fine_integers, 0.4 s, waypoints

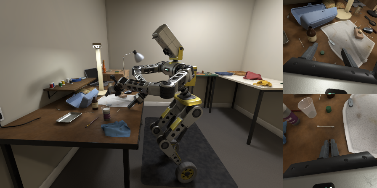R 446 83 26, 74 -2 -68, -5 -100 -3, 9. L 576 79 137, 37 -75 -55, -90 -44 0, 78. Base. Camera 550 1095 424, -19 -94 -28, -98 20 0
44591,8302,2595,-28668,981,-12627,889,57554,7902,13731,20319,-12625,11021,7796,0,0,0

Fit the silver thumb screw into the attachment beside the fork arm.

45574,3007,4595,-28515,6259,-8188,17,57640,7815,13704,20239,-12551,11135,7795,-2,-3,-13
